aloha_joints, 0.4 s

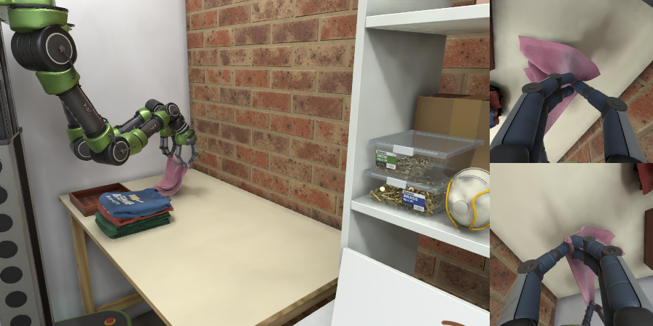R joints -43 25 85 -26 -80 -138, 539 144 155, -1 3 -100, -100 2 1, 1, tips 0 -10 145, 12 7 146, -12 8 147. L joints 12 2 117 -13 -83 -160, 501 333 157, 0 -4 -100, 82 57 -3, 0, tips 0 11 144, 12 -4 145, -12 -2 147. Torso joints 678. Base. Camera 196 -1382 587, 36 89 -27, 93 -38 0
[0.215, 0.041, 2.046, -0.219, -1.446, -2.788, 0.00, 0.000, 0.011, 0.144, 0.012, -0.004, 0.145, -0.012, -0.002, 0.147, -0.746, 0.438, 1.487, -0.447, -1.390, -2.406, 0.00, 0.000, -0.010, 0.145, 0.012, 0.007, 0.146, -0.012, 0.008, 0.147, 0.678, 0.000, 0.000, 0.000]

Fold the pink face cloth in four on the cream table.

[0.176, 0.086, 2.166, -0.260, -1.597, -2.829, 0.00, 0.000, -0.017, 0.127, 0.012, 0.017, 0.133, -0.012, 0.022, 0.131, -0.746, 0.476, 1.594, -0.423, -1.495, -2.542, 0.00, 0.000, 0.021, 0.125, 0.012, -0.017, 0.133, -0.012, -0.018, 0.132, 0.678, 0.000, 0.000, 0.000]
